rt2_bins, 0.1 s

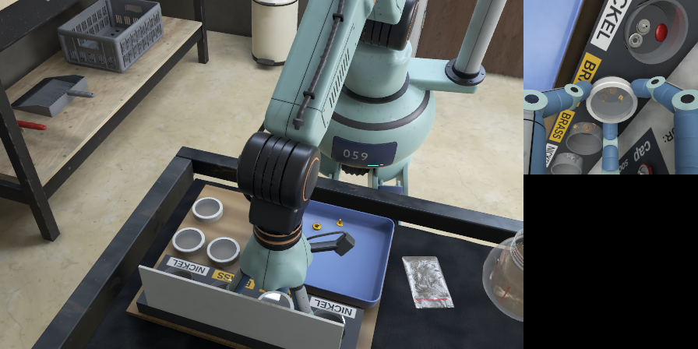R 566 -133 52, 1 0 -100, 98 -20 1, 47, tips 0 -30 145, 28 16 145, -28 16 145. Base. Camera 982 -84 668, -74 -12 -66, -16 99 0

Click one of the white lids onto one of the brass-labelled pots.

0 128 128 128 128 128 128 198 128 128 128 128 128 128 128 128 128 128 128 128
